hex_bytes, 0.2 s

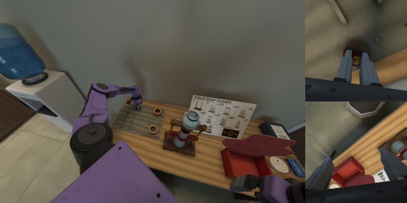R 274 379 -19, 0 100 0, -73 0 68, 94. L -139 754 615, 0 100 0, -60 0 80, 19. Base. Head 43 48. Camera 793, 0 74 67, 100 0 0

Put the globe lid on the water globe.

800800800800800800000802806801800800800E2C800800800800800
